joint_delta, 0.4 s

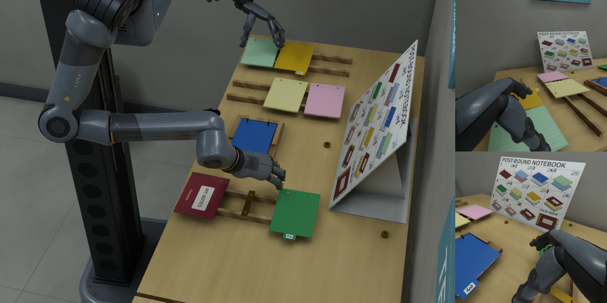R joints -28 20 -12 121 37 -51 9, 383 -184 64, -9 47 -88, 99 9 -5, 96, tips 17 -12 122, 29 104 124, 6 106 125, -18 106 121. L joints -22 87 -49 101 41 34 53, 315 394 68, 8 -59 -80, -99 6 -15, 96, tips 17 13 122, 29 -105 124, 6 -107 125, -18 -107 121. Torso joints 850. Base. Camera 552 -1443 1288, -14 73 -67, 98 17 -2

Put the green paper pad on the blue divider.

R500500500500499500500500t500500500i500502500m500500500r500500500 L506499492485491511511500t500499500i500499500m500500499r500500500 B500500500
